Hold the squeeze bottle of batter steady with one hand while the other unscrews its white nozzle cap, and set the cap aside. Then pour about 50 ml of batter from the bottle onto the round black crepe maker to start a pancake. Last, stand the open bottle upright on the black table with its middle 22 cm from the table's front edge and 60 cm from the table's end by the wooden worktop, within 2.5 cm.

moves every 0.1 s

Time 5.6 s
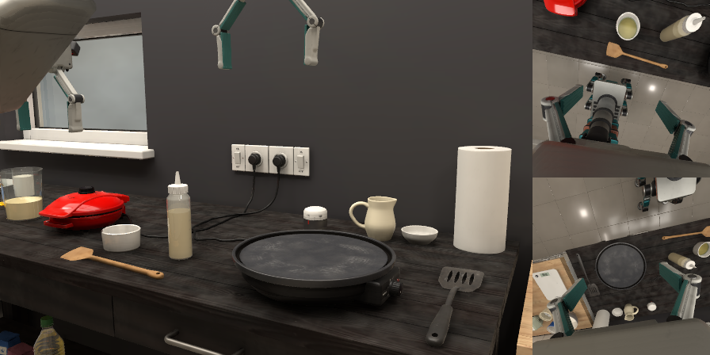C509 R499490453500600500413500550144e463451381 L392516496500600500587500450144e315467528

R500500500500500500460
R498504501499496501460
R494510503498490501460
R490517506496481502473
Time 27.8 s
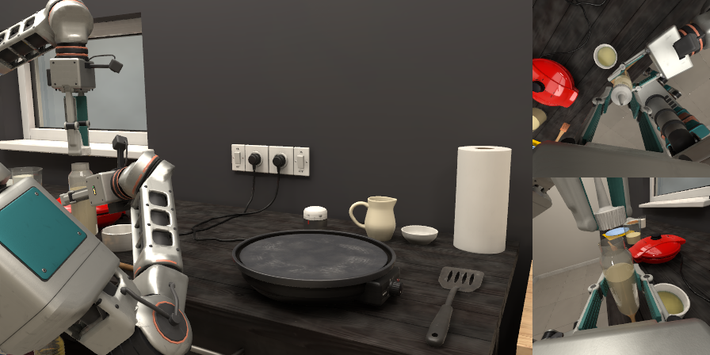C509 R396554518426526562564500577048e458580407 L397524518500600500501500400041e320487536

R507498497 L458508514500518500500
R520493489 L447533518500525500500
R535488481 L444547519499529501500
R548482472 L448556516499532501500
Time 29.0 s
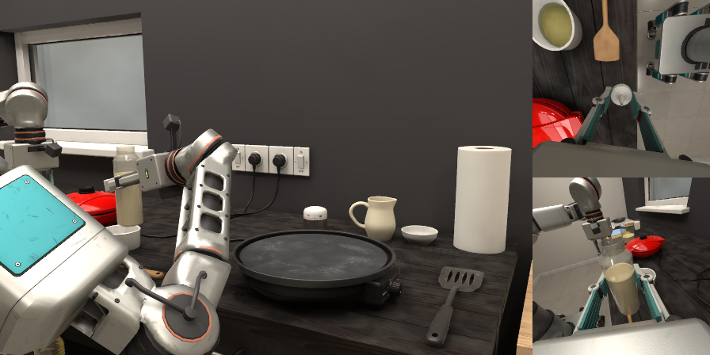C509 R426543501426526562564500577048e470570388 L367571528500600500427500431041e287517553

L499540500
L500531500
L500523500
L500514500
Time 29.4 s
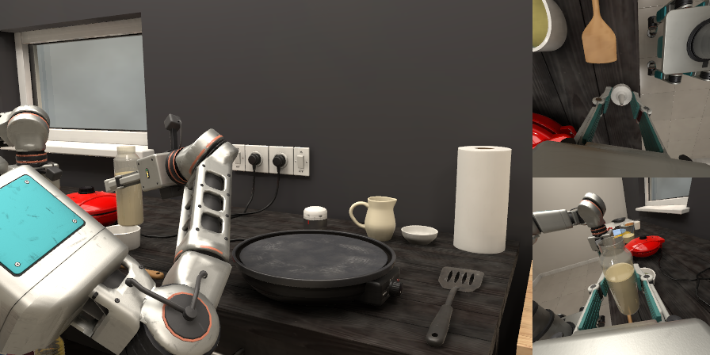C509 R426543501426526562564500577048e470570388 L366583528500600500426500433041e286524552

hold
hold
hold
L499501500500500500534
hold
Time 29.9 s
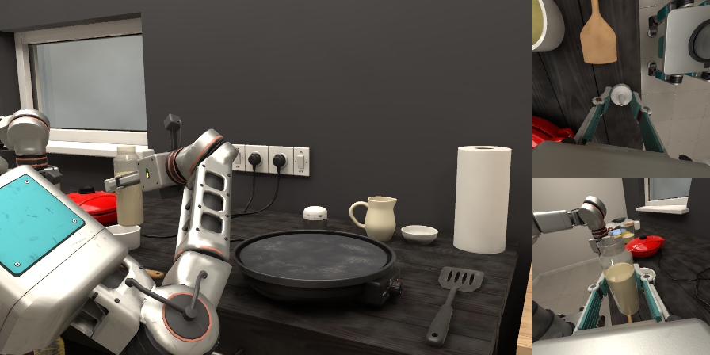C509 R426543501426526562564500577048e470570388 L366584528500600500426500433041e286525552

hold
hold
hold
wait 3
R502499499
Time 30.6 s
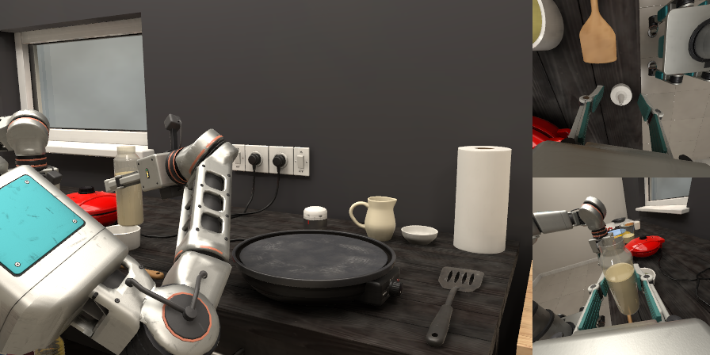C509 R426543501426526562564500577048e470570388 L366584528500600500426500433075e286525552

R508500497500502500500 L500497500
R517500494500503500500 L500494500
R529501490500506500500 L500489499
R540501486500508500500e500496474 L500484499
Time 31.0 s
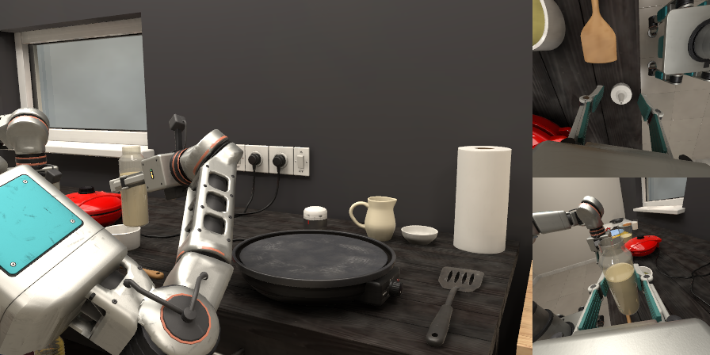C509 R430544499428526564566500575048e470569385 L366583528500600500426500433075e286524552

R552502482500511500500 L500479500
R561502479500512500500 L501475500
R567503477500514500500 L500472500
R571503475500514500500 L500470500
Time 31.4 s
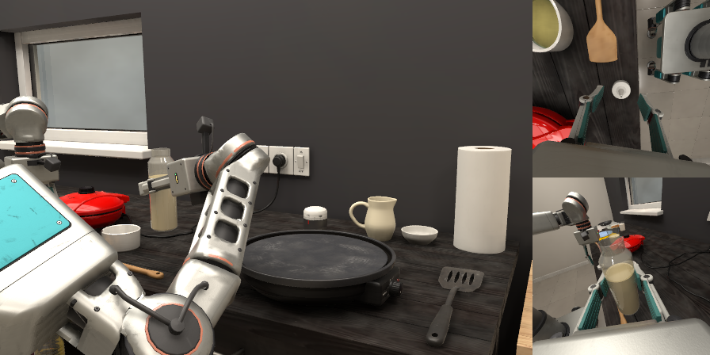C509 R448544493436526573575500566048e470567374 L366576528500600500426500433075e286520552

R573502475499515501500e497492467 L499468500
R573501474498516503500e497493472 L499467500
R572499475494518509500e497492476 L498465500
R570498475490519516500e499491479 L497464500
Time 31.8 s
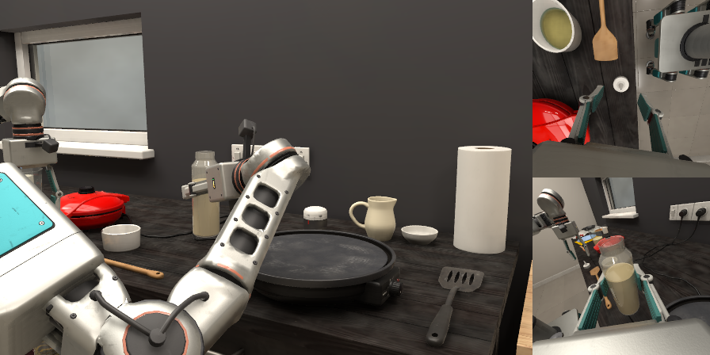C509 R471545485449525582585504552048e469565364 L366565528500600500426500433075e286513553

R564497478487520523500 L495464500
R556498480485520527500 L494466500
R547501484485519530500 L492468500
R539503487485518532500 L490470500
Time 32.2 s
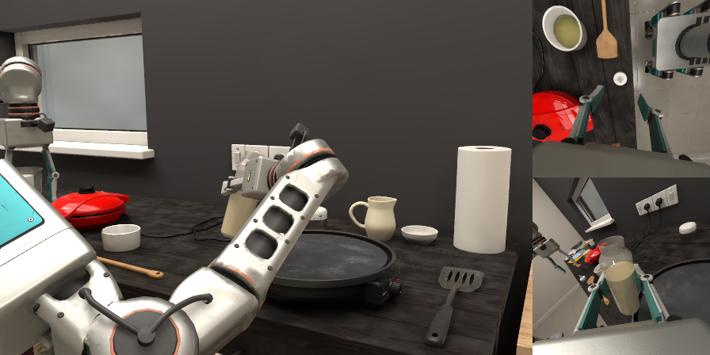C509 R489544479460526588589533531048e469561359 L364554528500600500426500433075e285506552

R531506489486516533500 L489473500
R525507492486515533500 L488477500
R518511494487514534500 L489482500
R512514496487513534500 L489486500
